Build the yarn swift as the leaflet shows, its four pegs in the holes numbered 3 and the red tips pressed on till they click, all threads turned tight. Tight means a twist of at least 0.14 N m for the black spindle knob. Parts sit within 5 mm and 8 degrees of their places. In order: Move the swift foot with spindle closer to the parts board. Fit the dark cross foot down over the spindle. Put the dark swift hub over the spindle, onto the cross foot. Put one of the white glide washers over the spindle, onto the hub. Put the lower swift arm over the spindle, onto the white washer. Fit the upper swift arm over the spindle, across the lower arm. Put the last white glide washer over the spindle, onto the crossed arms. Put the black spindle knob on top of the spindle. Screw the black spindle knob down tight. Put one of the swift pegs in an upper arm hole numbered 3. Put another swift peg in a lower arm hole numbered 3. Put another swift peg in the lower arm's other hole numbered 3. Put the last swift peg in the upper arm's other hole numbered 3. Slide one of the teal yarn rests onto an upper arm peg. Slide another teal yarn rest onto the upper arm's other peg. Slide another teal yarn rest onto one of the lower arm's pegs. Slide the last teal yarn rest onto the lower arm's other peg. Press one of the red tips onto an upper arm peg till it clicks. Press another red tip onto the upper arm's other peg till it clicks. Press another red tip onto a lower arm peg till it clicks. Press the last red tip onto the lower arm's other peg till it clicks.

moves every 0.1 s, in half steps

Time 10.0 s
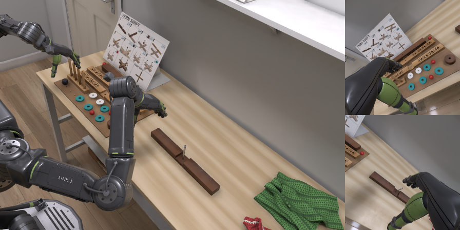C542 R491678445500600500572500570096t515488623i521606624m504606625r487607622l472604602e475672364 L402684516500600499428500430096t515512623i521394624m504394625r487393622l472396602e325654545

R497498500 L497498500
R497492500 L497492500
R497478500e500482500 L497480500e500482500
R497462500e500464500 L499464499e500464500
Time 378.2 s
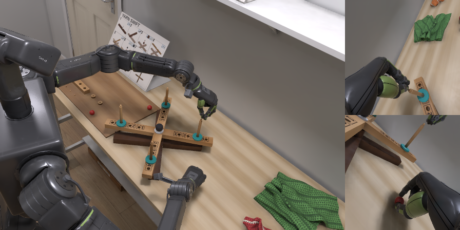C542 R541744427514595527544469584008t515530624i516562625m506544568r490541560l479540555e501696321 L551696474503600497400503502000t514459625i523452625m507450626r490460564l478461558e452653497

hold
R498498501t500498500i500503500m500500501r500500501l500500501
Ri499502500m500500502r500500502l500500502
Rm500500502r500499503l500499504 Lr500500499
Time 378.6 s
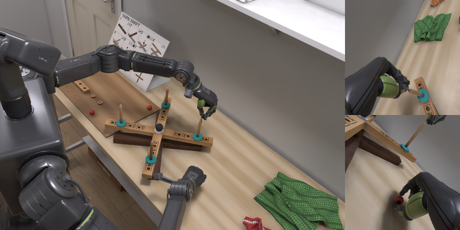C542 R541744427514595527544469584013t515527624i515566625m506544569r490541562l478540556e501696321 L551696474503600497400503502000t514459625i523452625m507450626r490460564l478461558e452653497

Rm500500502r500499503l501499503 Lt500496499
Rm500500502r500499503 Ll501499499
Rt500497500i500503500m500500502l500500501
Rm500500502r500500502l500500501
Rm500500502
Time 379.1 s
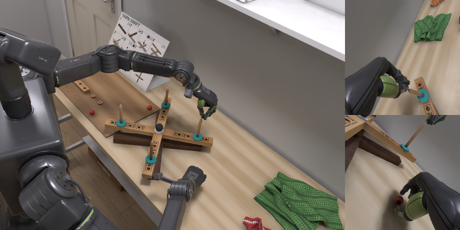C542 R541744427514595527544469584017t515525624i515569625m507544572r491540566l479539559e501696321 L551696474503600497400503502000t514459625i523452625m507450626r490460563l479460557e452653497

Rm500500502
Rt501497500i500504500
R497496499m500500501
Rt500497500
Ri500501500
R498498501 Li501498500
hold
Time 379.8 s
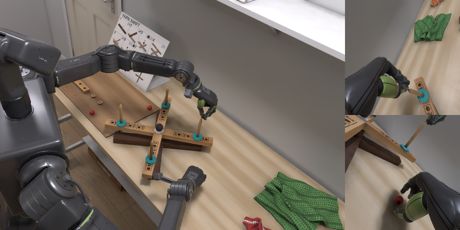C542 R541744427514595527544469584022t515521624i515573625m507544574r491540566l479539559e501695321 L551696474503600497400503502000t514459625i523452625m507450626r490460563l479460557e452653497

R498496501 Lr500500501
R497490499 Lt500497499l500500501
R497484499
R497476499
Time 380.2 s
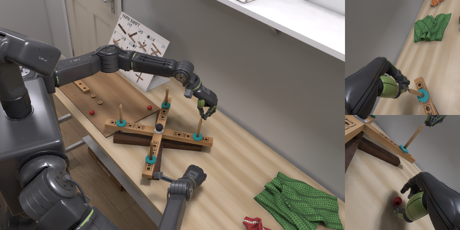C542 R541742427514595527544469584022t515521624i515573625m507544574r491540566l479539559e502695320 L551696474503600497400503502000t514460625i524452625m507450626r490460564l479460558e452653497

R497470497
R497464497
R495464498
R496468500
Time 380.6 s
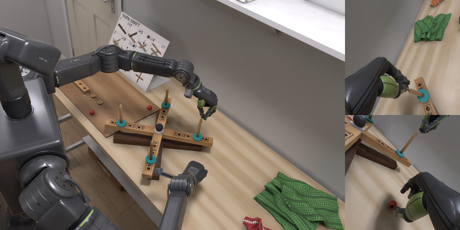C542 R540735426515595527544469584022t515521624i515573625m507544574r491540566l479539559e503692319 L551696474503600497400503502000t514460625i524452625m507450626r490460564l479460558e452653497

R497476499
R497486499 Lt501496499
hold
hold
R498498501
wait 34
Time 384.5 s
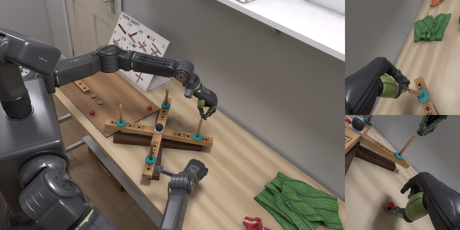C542 R540733426514595527544469584022t515521624i515573625m507544574r491540566l479539559e504691318 L551696474503600497400503502000t514459625i524452625m507450626r490460564l479460558e452653497

R499486489499504503500
R502470475497508503500
R505452458495512504500
R507438444494518505500
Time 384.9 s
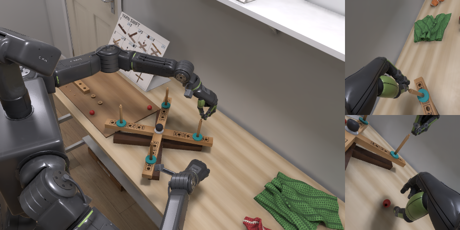C542 R541729423514596526548471583022t515521624i515573625m507544574r491540566l479539559e504688315 L551696474503600497400503502000t514459625i524452625m507450626r490460564l479460558e452653497

R509426434493522508500
R509422430493522508500
R508420428491522509500
R508420428491524509500
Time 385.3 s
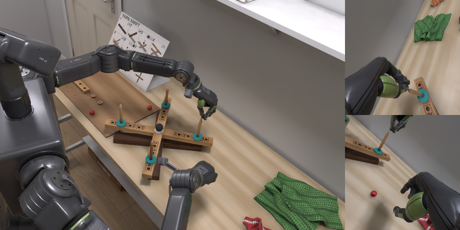C542 R543711406512598518563479574022t515521624i515573625m507544574r491540566l479539559e503678305 L551696474503600497400503502000t514459625i524452625m507450626r490460564l479460558e452653497

R509420430491524509500
R511418429491524509500
R511418429491522509500
R511420429491522509500
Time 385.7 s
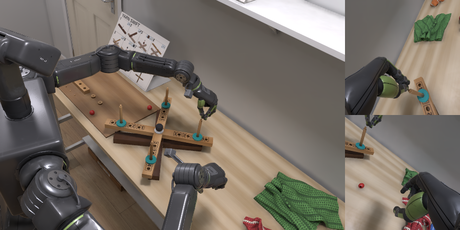C542 R546695390508599510577488563022t515521624i515573625m507544574r491540566l479539559e502667297 L551696474503600497400503502000t514459625i524452625m507450626r490460564l479460558e452653497

R509420430491524509500
R509420430493524508500
R508424432493522508500
R507434439493520508500
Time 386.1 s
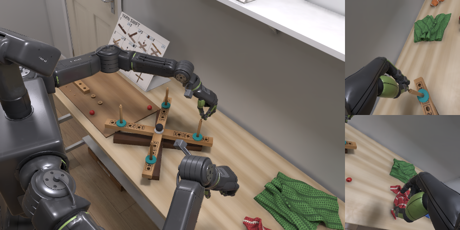C542 R548678374503600504587496549022t515521624i515573625m507544574r491540566l479539559e500659293 L551696474503600497400503502000t514459625i524452625m507450626r490460564l479460558e452653497

R506448455494514507500
R504464470495510504500
R500482487
R498492496 Li500499500
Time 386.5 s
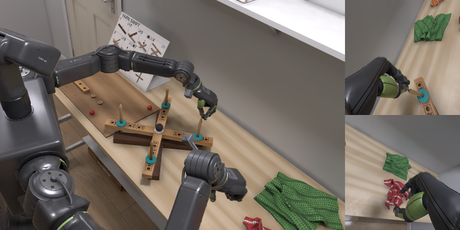C542 R549671367500600500591500542022t515521624i515573625m507544574r491540566l479539559e500656293 L551696474503600497400503502000t514459625i524452625m507450626r490460564l479460558e452653497

R496496502
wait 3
R496498502
hold
R496498502
hold
hold
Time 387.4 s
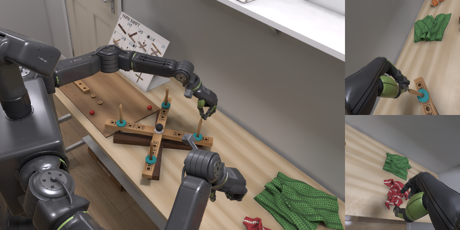C542 R549671367500600500591500542022t515521624i515573625m507544574r491540566l479539559e500656293 L551696474503600497400503502000t514460625i523452625m507450626r490460564l479460558e452653497

Li501498500
hold
Lt500497499
hold
hold
hold
hold
hold
hold
hold
hold
hold
hold
Li500498500
hold
hold
Lt501496499
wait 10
L497480497t500497499i502495502
L494464487t500499499i502493502m500499499
L490464459492506502500t500511500i502486501m501486501r500500501l500501501
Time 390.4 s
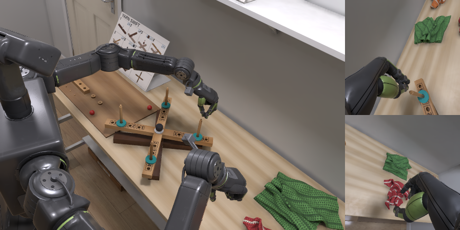C542 R549671367500600500591500542022t515521624i515573625m507544574r491540566l479539559e500656293 L550691472503600496400503502000t515459624i524449626m507449625r490460564l479460558e452651497

L483478431484510503500t500521500i500479500m501480500r500500502
L480490410478512504500t500519500i500481499m499482500
L479500402478514504500i499487499m499489499
L480528410478514504500t501503500e511526486
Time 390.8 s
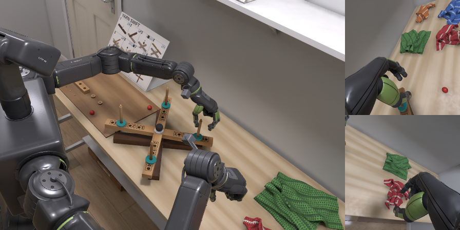C542 R549671367500600500591500542022t515521624i515573625m507544574r491540566l479539559e500656293 L546690451499598481401501512035t514479624i524428626m506429625r490460566l479461559e453653495

Re503502503 L483558424480512505500m500498500
L485582443484510503500
L490592459487508501500
L490604469489506501500
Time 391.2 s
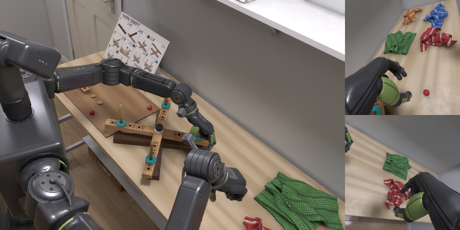C542 R549671367500600500591500542022t515521624i515573625m507544574r491540566l479539559e500656293 L544709439495595470402500519036t515478625i524427625m506428625r490460566l479461559e454664492

L491606476490506502500
R496498502 L493600479492506502500e497558470
Re501500502 L493588481492504502500e499546470
L494564487
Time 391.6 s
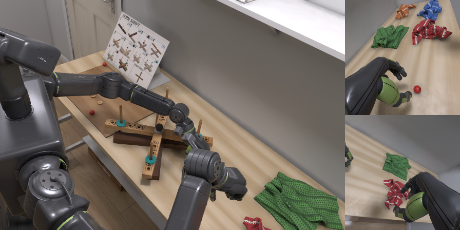C542 R549671367500600500591500542022t515521624i515573625m507544574r491540566l479539559e500655293 L543730435492593464403500522036t515478625i524427625m506428625r490460566l479461559e454676487

L493546490497502499500
L496518495
hold
hold
hold
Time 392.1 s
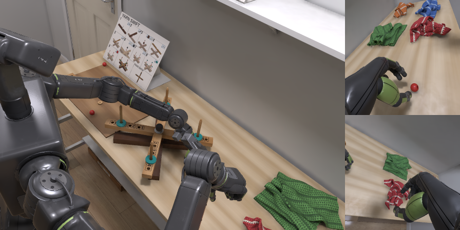C542 R549671367500600500591500542022t515521624i515573625m507544574r491540566l479539559e500656293 L543734434492593464403501523036t515478625i524427625m506428625r490460566l479461559e453680485

L497510497
L497522493498500501500
L494530487
L493532485
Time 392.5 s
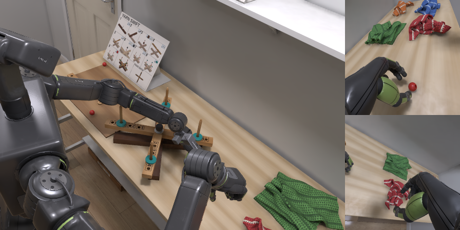C542 R549671367500600500591500542022t515521624i515573625m507544574r491540566l479539559e500656293 L543738432492593463403501523036t515478625i524427625m506428625r490460566l479461559e454682483

L492534488
L495528489
L496518491
L495510494
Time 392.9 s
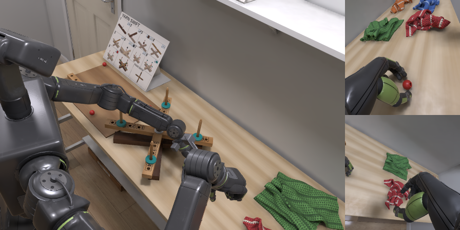C542 R549671367500600500591500542022t515521624i515573625m507544574r491540566l479539559e500656293 L542745430492593463403501523036t515478625i524427625m506428625r490460566l479461559e453686480

L496504500
hold
L498498501
Lt500494500i500505500m500505500
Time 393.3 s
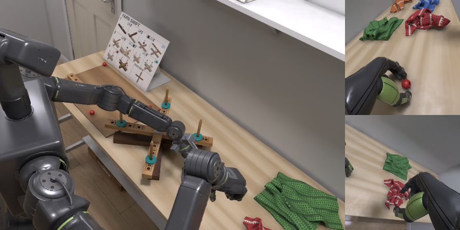C542 R549671367500600500591500542022t515521624i515573625m507544574r491540566l479539559e500656293 L542745429492593463403501523036t515478625i524427625m506428625r490460566l479461559e453686479

hold
Lt500494500i500506500m500505500
Lt500495500i500506500m500505500
Lt500495500i500506500m500505500
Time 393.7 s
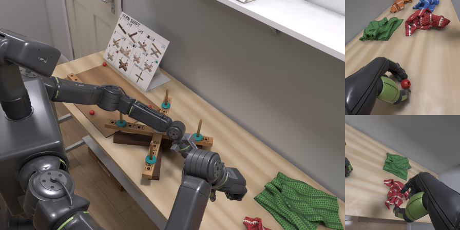C542 R549671367500600500591500542022t515521624i515573625m507544574r491540566l479539559e500656293 L542745429492593463403501523023t515472625i524434626m506433625r490460566l479461559e453686479

Lt500495500i500506500m500505500
Lt500500499i500501500m500505500
Lt500497499i499503499m500501500
Lt500492498i499504499m500502499r500500499
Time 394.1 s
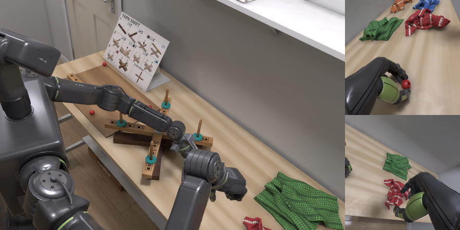C542 R549671367500600500591500542022t515521624i515573625m507544574r491540566l479539559e500656293 L542745429492593463403501523020t515472625i524436626m506438626r490460566l479461559e453686479

Lt501489498i499505499r500500497l501500498
Lt501491498
Lt501493498r500500497l501500497
Lm500504498r500500497
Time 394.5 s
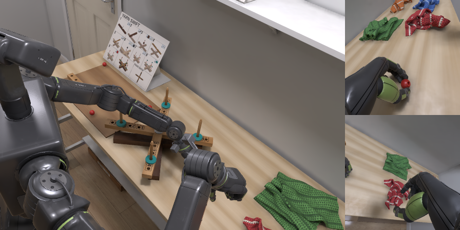C542 R549671367500600500591500542022t515521624i515573625m507544574r491540566l479539559e500656293 L542745429492593463403501523018t515469624i524436626m506437626r490460563l479461557e453686479

Ll500500497
Lr500500497
L496494502
L498480505
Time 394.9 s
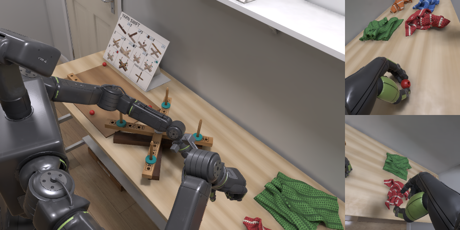C542 R549671367500600500591500542022t515521624i515573625m507544574r491540566l479539559e500656293 L542745429492593463403501523018t515470624i524437626m506437625r491460560l479461554e453686480

L500462513m500502499r499499499l500499499
L497440526
L489424538501498502500e492458545
L474426549510490502500m500503499r500499499l500499499e485446558
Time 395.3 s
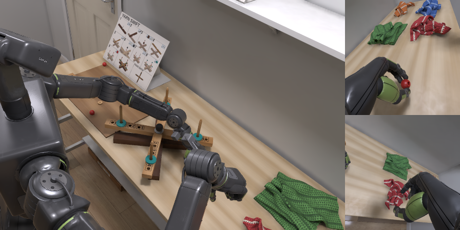C542 R549671367500600500591500542022t515521624i515573625m507544574r491540566l479539559e500656293 L541732436492593464402500522018t515470624i524437626m506437625r490459559l479460553e452680486

L458436557518482505500t500492498i499505498
L448440564521478508500t500491498i499506498m500504499r500499498l500499499
L442444571521478508500t500490498r500499498l500499499
L440442574523478507500l500499499
